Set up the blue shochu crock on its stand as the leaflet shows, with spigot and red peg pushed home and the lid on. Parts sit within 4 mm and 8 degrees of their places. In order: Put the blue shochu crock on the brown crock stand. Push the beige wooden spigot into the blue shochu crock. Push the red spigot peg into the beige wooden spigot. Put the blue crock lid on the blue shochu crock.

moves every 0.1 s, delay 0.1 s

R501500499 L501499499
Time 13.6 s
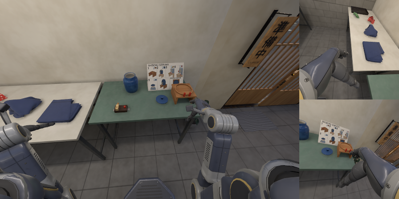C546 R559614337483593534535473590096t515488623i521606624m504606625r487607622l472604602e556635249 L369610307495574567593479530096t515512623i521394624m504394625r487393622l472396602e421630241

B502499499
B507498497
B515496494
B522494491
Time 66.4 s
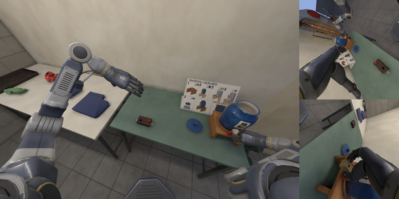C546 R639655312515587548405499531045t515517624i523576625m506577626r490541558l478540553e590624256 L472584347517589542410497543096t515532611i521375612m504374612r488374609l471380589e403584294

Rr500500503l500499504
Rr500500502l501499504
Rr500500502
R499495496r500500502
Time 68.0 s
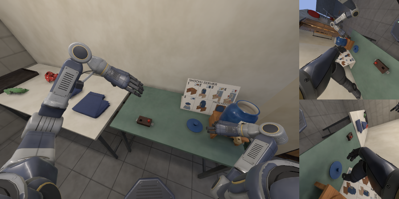C546 R598643321508589545401501517053t515513624i524580625m506581626r490540566l479539559e576632249 L472584347517589542410497543096t515532611i521375612m504374612r488374609l471380589e404584294

R452503516499491500500
R452504516499490500500
R452505516498490500500
R452506516498490500500
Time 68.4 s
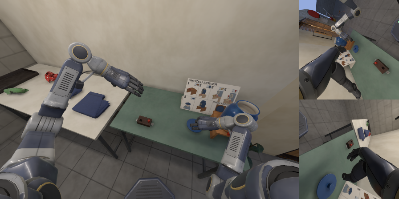C546 R576645328503590543400502503053t515513624i524580625m506581626r490540566l479539559e571633250 L472584347517589542410497543096t515532611i521375612m504374612r488374609l471380589e404584294

R452506516499489501500
R453506516500489501500
R453508516500490501500
R452509516500490500500
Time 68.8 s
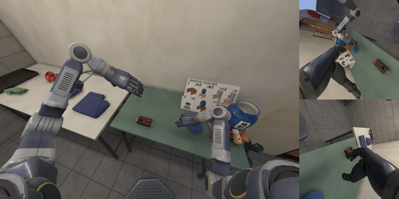C546 R554648336496591541401501487053t515513624i524580625m506581626r490540566l479539559e571632254 L472584347517589542410497543096t515532611i521375612m504374612r488374609l471380589e404584294

R453509516500491500500e506495518
R454510516500492501500
R454511516500493501500
R453512516500493501500
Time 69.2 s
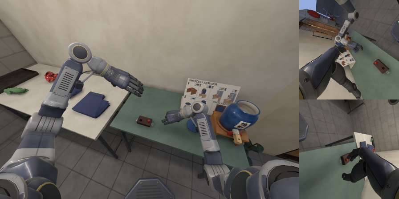C546 R533652343490592539404501474053t515513624i524580625m506581626r490540566l479539559e572630262 L472584347517589542410497543096t515532611i521375612m504374612r488374609l471380589e404583294

R454513517501494501500
R455516518501495501500
R457518518501496501500
R463521517501497501500
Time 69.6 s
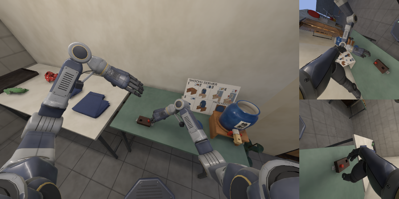C546 R512659351486592538406500465053t515513624i524580625m506581626r490540566l479539559e570627273 L472584347517589542410497543096t515532611i521375612m504374612r488374609l471380589e404583294

R473526517501498500500
R484525514501498500500
R493520510
R499513506
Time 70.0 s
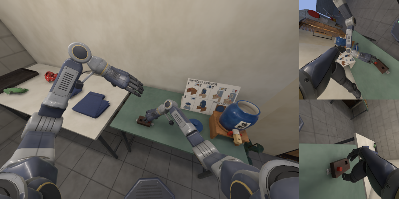C546 R502670357485592537408501461053t515513624i524580625m506581626r490540566l479539559e565623282 L472584347517589542410497543096t515532611i521375612m504374612r488374609l471380589e404583294

hold
R501500500
hold
hold
hold
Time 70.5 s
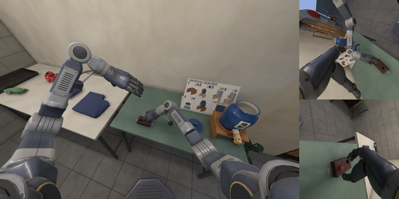C546 R501673359485591538408500462053t515513624i524580625m506581626r490540566l479539559e564622283 L472584347517589542410497543096t515532611i521375612m504374612r488374609l471380589e404584294

hold
hold
R501499498
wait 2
R501499499
hold
R500501500t500504500i500496500m500495500
R499508503500500501500t500505500i500495500m500494500
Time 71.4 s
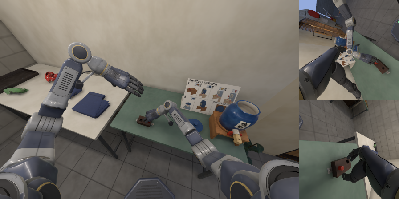C546 R502673359485591538408500462053t515513624i524580625m506581626r490540566l479539559e564623283 L472584347517589542410497543096t515532611i521375612m504374612r488374609l471380589e404583294

R498516506t500505500i500495500
R498519507500501500500t500504500i500495500m500494500
R497518506t500504500i500495500m500494500
R498514505t500504500i500495500m500494500
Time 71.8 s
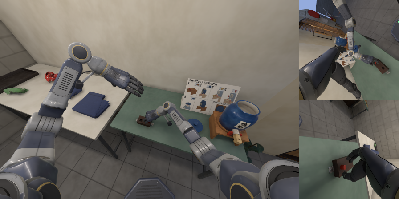C546 R501679361484591537407500462042t515518624i524574625m506574626r490540566l479539559e562621286 L472584347517589542410497543096t515532611i521375612m504374612r488374609l471380589e404583294

R499510503t500504500i500495500m500494500
R500505501t500505500i500495500m500494500
Rt500505500i500495500m500494500
Rt500505500i500495500m500494500
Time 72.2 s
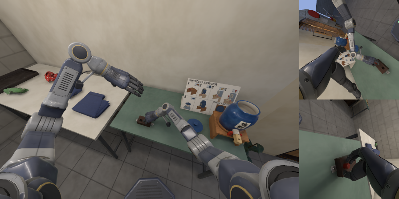C546 R500684363485591537407500462030t515523625i524568625m506566626r490540566l479539559e560620288 L472584347517589542410497543096t515532611i521375612m504374612r488374609l471380589e404583294

Rt500505500i500495500m500494500
Rt500505500i500495500m500494500
Rt500505500i500495500m500494500
Rt499505500i500495500m500494500
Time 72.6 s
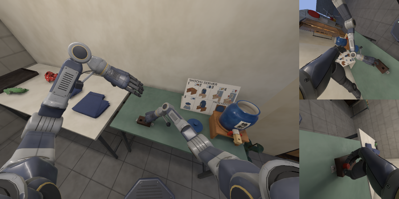C546 R500684363485591538407500462017t516529625i524562625m506559626r490540566l479539559e559620288 L472584347517589542410497543096t515532611i521375612m504374612r488374609l471380589e404583294

Rt499501500i500494500m500499499
Rt500506498i499498499m500497498
Rt501513496i499496498m500494496r500500498l500501498
Rt502518494i498495497m500491496r500500497l501500497
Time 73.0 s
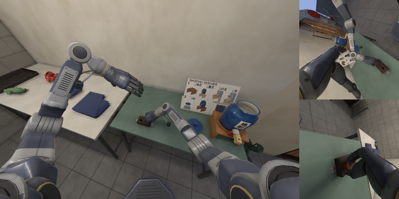C546 R500684363485591538407500462014t515529625i524558626m506557626r490540566l479539559e560620288 L472584347517589542410497543096t515532611i521375612m504374612r488374609l471380589e404584294

Rt501513496m500493497l501501497
Ri499494498r500500497l501501498
Rr500500497l500500498
Rl500500498
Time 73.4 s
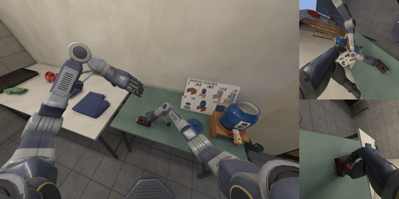C546 R500684363485591538407500462012t516531624i523559625m507557626r490540562l479540556e560620288 L472584347517589542410497543096t515532611i521375612m504374612r488374609l471380589e404583294

Rr500500497l500500498
R500498499
R500490499r500501497l500501498
R502480498
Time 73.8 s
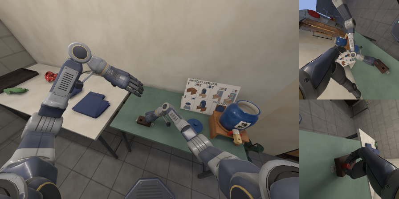C546 R500683363485591538407500462012t516531624i524559625m507557626r490540559l479540554e559620288 L472584347517589542410497543096t515532611i521375612m504374612r488374609l471380589e404583294

R507474496499501500500
R513471494499503500500r499501499l500501498
R526472489499505500500
R538475484498507501500m499492497
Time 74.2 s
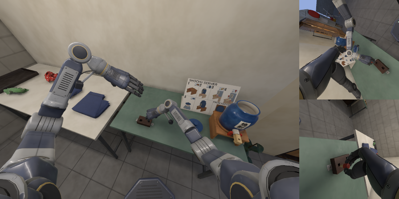C546 R504671362486592538406500465012t516531624i524559625m507557626r490541557l478541552e563621285 L472584347517589542410497543096t515532611i521375612m504374612r488374609l471380589e404583294

R544478482497508501500t501514496i498493498m499491496r500501499
R546480482497509500500t502516495i498492497
R547482482497511500500t502517494m499491495r500501499
R547484482497513500500t501517495
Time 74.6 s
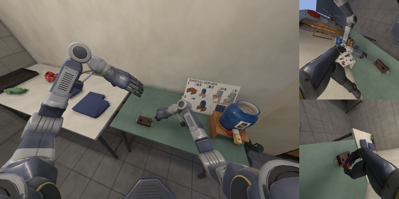C546 R523662354490593536402498478012t516531624i523559625m506557626r490542556l478542551e570627274 L472584347517589542410497543096t515532611i521375612m504374612r488374609l471380589e404584294

R546484481497514499500m499491496
R546484481497515499500
R546486482497517500500
R545487483497518500500
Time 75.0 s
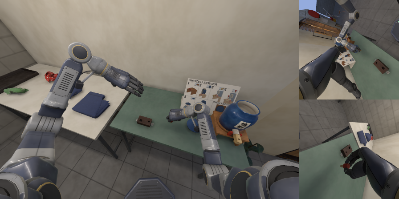C546 R544655346498594534400497501011t516532624i523559625m506556626r490543556l478542551e571631262 L472584347517589542410497543096t515532611i521375612m504374612r488374609l471380589e404584294

R543487484498518499500
R541488484498518499500
R540489484499518499500
R539489484499518499500
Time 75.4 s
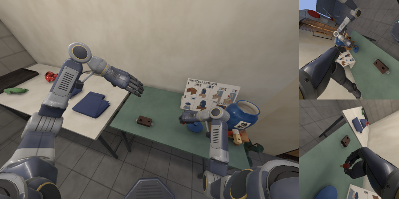C546 R563650339507595531404498528011t516532624i523559625m506556626r490543556l478542551e569633254 L472584347517589542410497543096t515532611i521375612m504374612r488374609l471380589e404584294

R539489484500518499500
R540489484500518498500
R541489484500518498500
R543489484501518498500t499516495
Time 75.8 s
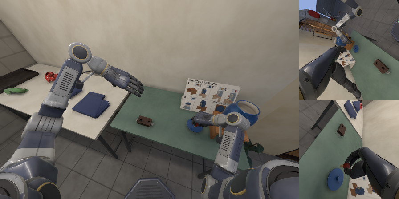C546 R581645333517595528415500553011t516532624i523559625m506556626r490543556l478542551e566634250 L472584347517589542410497543096t515532611i521375612m504374612r488374609l471380589e404584294

R545489482502518498500t499514496i499493498m500493497
R546488481502517498500t499511496i499494498m500494497e507499496
R547489481502515498500t499512496m500493497
R548489482502514498500m500494497
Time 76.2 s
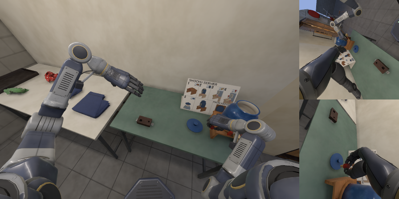C546 R602640325526593524432500574012t515531624i524559625m506557626r490543556l478542551e567634249 L472584347517589542410497543096t515532611i521375612m504374612r488374609l471380589e404584294

R547490482502512498500i499495498
R547491481502511499500t500512497
R547493481502510499500
R545496482502508498500
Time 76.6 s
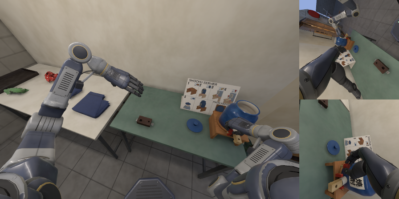C546 R623636317532592522447498585012t515531624i524559625m506557626r490543556l478542551e573632249 L472584347517589542410497543096t515532611i521375612m504374612r488374609l471380589e404584294

R539501484502506498500
R531507487501505499500
R518511492501504499500
R506513497
